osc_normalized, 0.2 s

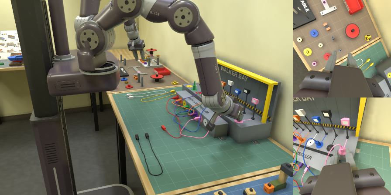R 568 -289 112, 74 36 -57, 43 -90 0, 24. L 377 457 195, 31 29 -91, 79 -62 7, 36. Base. Camera -2 -980 531, 26 89 -38, 96 -28 -1

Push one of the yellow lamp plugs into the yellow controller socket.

[-0.116, -0.097, 0.145, -0.015, 0.037, -0.058, 0.50, 0.169, -0.279, -0.103, -0.113, 0.122, -0.259, 0.24, 0.000, 0.000, 0.000]
